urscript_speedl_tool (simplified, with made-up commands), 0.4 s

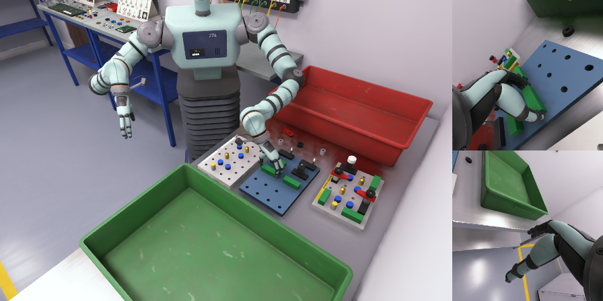R -361 591 791, 0 100 0, 8 0 -100, 81, tips 13 -10 103, 18 89 104, 3 90 105. L 141 746 716, 0 100 -1, -76 0 65, 57, tips 13 -5 105, 20 -75 105, 6 -75 105. Base. Camera 783, -2 67 74, 100 3 0

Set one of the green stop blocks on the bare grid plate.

right: speedl(in_tool([0.000, 0.000, 0.000, 0.00, 0.00, 0.00]), a=5)
right: rq_move(0)
right: set_thumb([0.000, 0.000, 0.000])
right: set_index([0.000, 0.000, 0.000])
right: set_middle([0.000, 0.000, 0.000])
left: speedl(in_tool([-0.001, -0.001, -0.021, 0.00, 0.00, 0.00]), a=5)
left: rq_move(121)
left: set_thumb([0.000, 0.000, 0.000])
left: set_index([0.000, 0.000, 0.000])
left: set_middle([0.000, 0.000, 0.000])
set_base([0.000, 0.000, 0.000])
